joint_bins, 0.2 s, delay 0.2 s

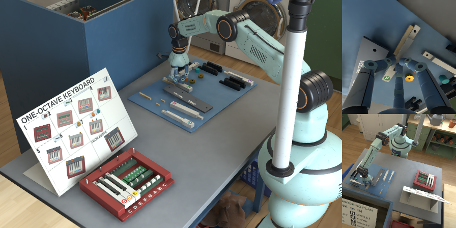R joints 7 65 51 1 60 79, 671 -78 38, 0 0 -100, 7 -100 0, 5, tips 0 -16 146, 7 4 147, -7 4 148. Torso joints 320. Base. Camera -576 1213 1140, 57 -57 -59, -70 -71 1

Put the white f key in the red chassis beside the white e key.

128 126 129 128 129 128 3 128 131 126 125 125 125 131 126 125 128 128 128 128
